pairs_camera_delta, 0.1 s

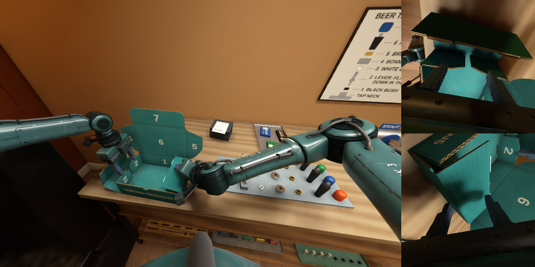R -64 149 513, -48 17 86, -73 -63 -28, 60. L -305 128 553, 10 80 59, 18 -60 78, 71. Base. Camera 511, 0 -81 -59

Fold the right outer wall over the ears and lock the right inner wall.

R: position x=+1 y=+5 z=+5 rotation rx=-1.0 ry=+2.4 rz=-3.2 grip=-9 | L: position x=+0 y=+11 z=+7 rotation rx=-0.9 ry=-0.1 rz=+0.2 grip=+1 | base forward=+0 left=+0 turn_left=+0.0
